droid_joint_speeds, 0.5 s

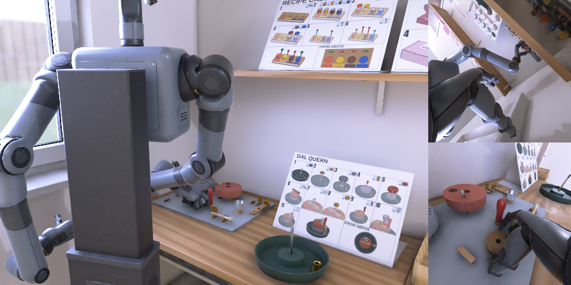R joints 20 -3 -60 56 -16 -96 173, 476 -42 15, 44 -3 -90, -17 -98 -5, 36, tips 18 10 113, 27 83 115, 6 43 74, -13 40 67. L joints -53 13 -20 63 -9 104 -91, 90 266 114, 88 34 32, -28 93 -22, 96, tips 17 13 122, 29 -106 123, 6 -107 125, -18 -107 121. Torso joints 851. Base. Camera -848 -456 614, 94 24 -23, 25 -97 0

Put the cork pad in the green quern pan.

[-0.01, -0.02, 0.02, -0.02, -0.03, 0.02, -0.01, 0.84, 0.003, 0.010, -0.003, 0.000, -0.011, -0.003, 0.000, 0.000, -0.004, 0.001, 0.000, -0.004, 0.00, 0.00, 0.00, -0.01, 0.00, 0.00, 0.00, 0.00, 0.000, 0.000, 0.000, 0.000, 0.000, 0.000, 0.000, 0.000, 0.000, 0.000, 0.000, 0.000, 0.001, 0.000, 0.000, 0.000]
